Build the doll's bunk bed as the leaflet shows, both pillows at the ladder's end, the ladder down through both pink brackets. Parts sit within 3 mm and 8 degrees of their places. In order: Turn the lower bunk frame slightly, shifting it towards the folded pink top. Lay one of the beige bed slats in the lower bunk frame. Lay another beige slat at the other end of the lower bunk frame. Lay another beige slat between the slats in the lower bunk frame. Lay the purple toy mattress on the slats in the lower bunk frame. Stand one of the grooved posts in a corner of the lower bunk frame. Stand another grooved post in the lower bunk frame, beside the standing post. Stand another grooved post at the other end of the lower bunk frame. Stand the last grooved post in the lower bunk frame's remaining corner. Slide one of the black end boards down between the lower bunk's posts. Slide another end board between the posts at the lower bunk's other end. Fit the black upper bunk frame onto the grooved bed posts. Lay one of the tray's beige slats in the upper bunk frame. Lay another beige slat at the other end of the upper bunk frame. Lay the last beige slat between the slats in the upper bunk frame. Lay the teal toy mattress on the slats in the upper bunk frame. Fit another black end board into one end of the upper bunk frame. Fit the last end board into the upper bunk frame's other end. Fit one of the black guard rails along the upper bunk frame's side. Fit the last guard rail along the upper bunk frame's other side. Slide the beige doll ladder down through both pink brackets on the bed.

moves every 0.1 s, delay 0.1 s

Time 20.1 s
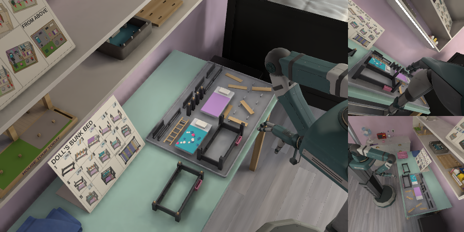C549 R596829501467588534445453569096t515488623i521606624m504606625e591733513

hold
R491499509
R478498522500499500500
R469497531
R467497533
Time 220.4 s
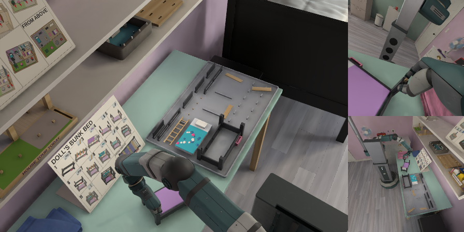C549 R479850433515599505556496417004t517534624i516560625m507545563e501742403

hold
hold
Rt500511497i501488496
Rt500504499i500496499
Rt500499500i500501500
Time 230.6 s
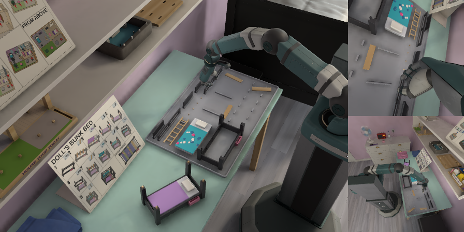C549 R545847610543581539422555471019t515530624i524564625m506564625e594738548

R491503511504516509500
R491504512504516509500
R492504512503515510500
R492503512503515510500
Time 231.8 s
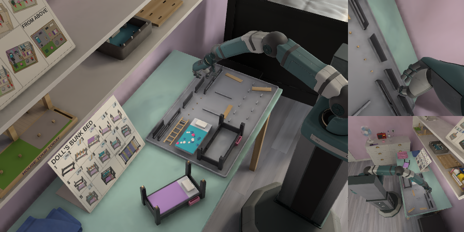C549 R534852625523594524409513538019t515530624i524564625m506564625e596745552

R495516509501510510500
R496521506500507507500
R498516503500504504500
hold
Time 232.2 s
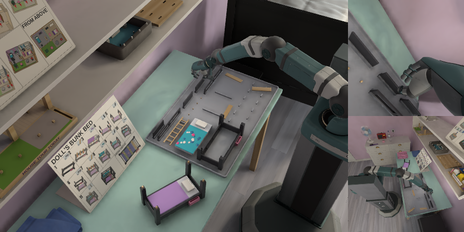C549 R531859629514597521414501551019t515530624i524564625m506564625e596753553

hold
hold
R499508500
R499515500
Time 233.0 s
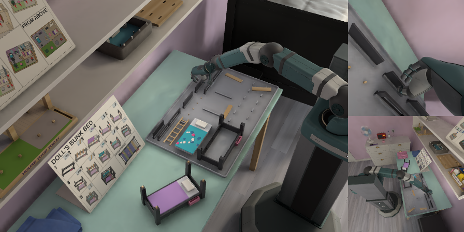C549 R531866629513597522414500551019t515530624i524564625m506564625e596760553

R501507500
hold
hold
Rt500505500i500496500m500495500
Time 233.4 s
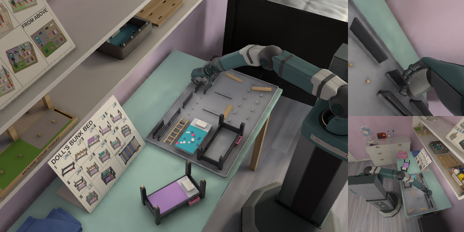C549 R531869629513597522414500551019t515530624i524564625m506564625e596762553

hold
Rt500505500i500495500
Rt500505500i500495500m500495500
Rt500505500i500495500m500495500
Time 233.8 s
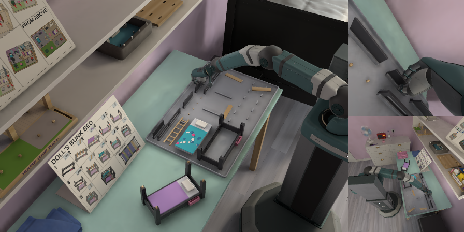C549 R531869629513597522414500551009t515535624i524560625m506559625e596762553

Rt500505500i500495500m500495500
Rt500505500i500495500m500495500
Rt500500499m500500499
R500500500t501509497i499497499m500497498
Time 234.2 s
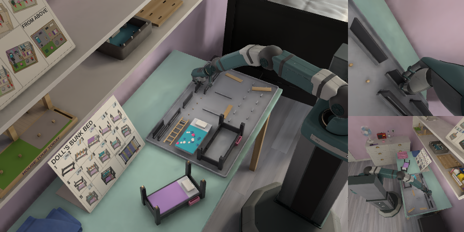C549 R531869629513597522414500551002t515538625i524555626m506555626e596762553

Rt501517493i498494497m499494496
R500499500t502523491i498491496m499490496
R500493500t502521491m499490495
R500486500i498490496
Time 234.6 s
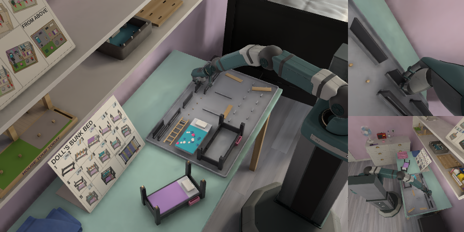C549 R531868629514597522414500551000t515540624i524554625m506555625e596761553

R500477500
R500469500t502520492
R500462500
R500458500500500500500
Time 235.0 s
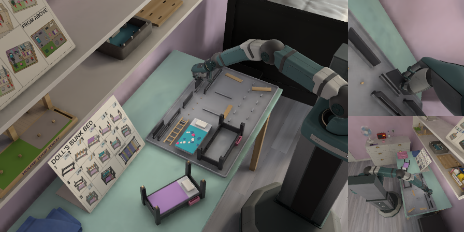C549 R531857629513597522414500551000t515540624i524554625m506555625e596749552

R500456500
R500456500
R500456500
R500459500
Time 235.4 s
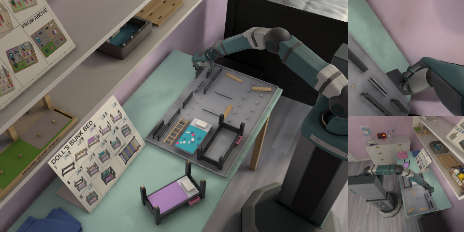C549 R531839629513597522414500551000t515540624i524554625m506555625e598734550

R501474500
hold
hold
hold
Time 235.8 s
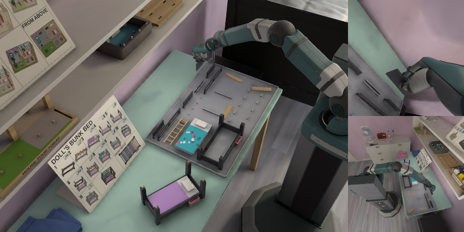C549 R531830629513597522414500551000t515540624i524554625m506555625e599729549

B499500500
B491500500
B478500500
B468500499
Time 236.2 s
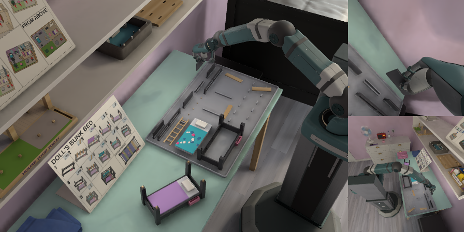C549 R532830630513597522414500551000t515540624i524554625m506555625e601729552

B471500499
B484500499
hold
hold
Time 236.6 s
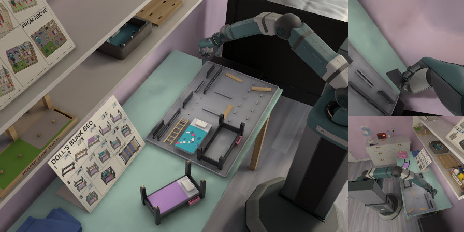C549 R539830639513597522414500551000t515540624i524554625m506555625e606730559

hold
hold
hold
Rt503519492i497489495
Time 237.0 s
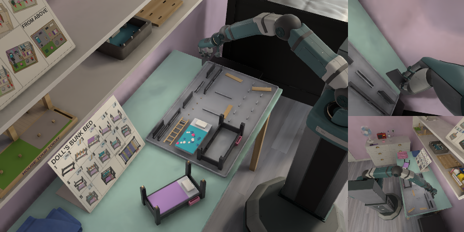C549 R539830639513597522414500551000t515540624i524554625m506555625e606730559

hold
hold
R483500485500497500500
R466500469500493500500
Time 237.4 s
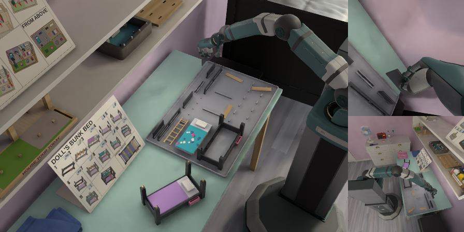C549 R538830638513597522414500551000t515540624i524554625m506554625e605730558

R459500462501492500500
R460500462500492501500
R462500461500492501500
R463500458500492500500
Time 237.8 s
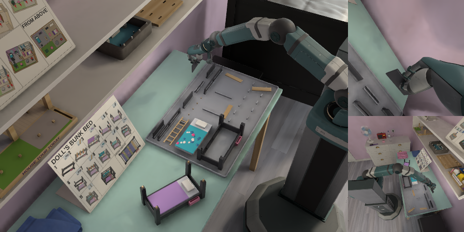C549 R521830622510597524408499540000t515540624i524554625m506554625e598730551

R464499457500491500500
R466499457500492501500
R467500455500492501500
R468500454500492501500
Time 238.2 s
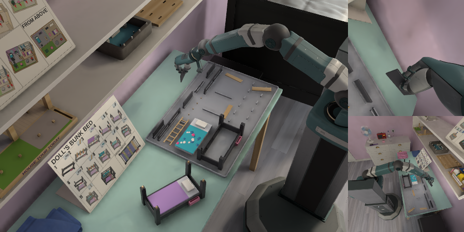C549 R506830605506597525404499529000t515540624i524554625m506554625e591731543

R469500453500492501500
R471500452500492500500
R473500451500492500500
R475500451500492501500
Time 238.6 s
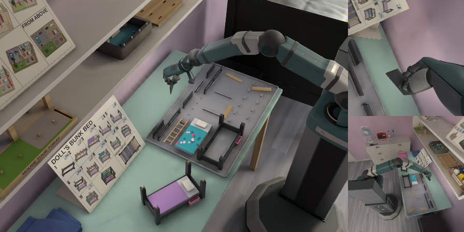C549 R492830585503597526401499516000t515540624i524554625m506554625e586732534

R476500450500492501500
R477500449500492501500
R479499448500492500500
R481500448500492500500
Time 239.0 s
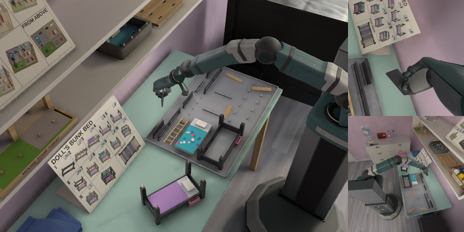C549 R482830564499597526400497504000t515540624i524554625m506554625e582733525

R483500447500492501500
R484500446500492501500
R486499446500492500500
R487500446500492500500
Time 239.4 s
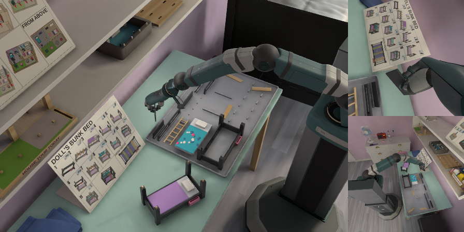C549 R474830541495597525400497492000t515540624i524554625m506554625e579733515

R489500446500492501500
R491500445500492501500
R493499445500492501500
R494499444499492500500
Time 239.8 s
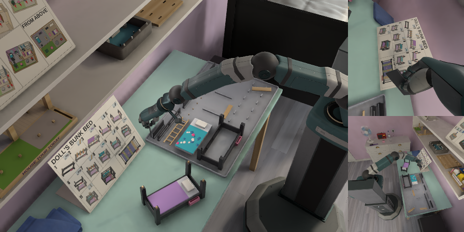C549 R469830518491596525402496479000t515540624i524554625m506554625e577734505

R496500444499492500500
R497501445500492501500
R499500445500492501500
R501500444499492500500
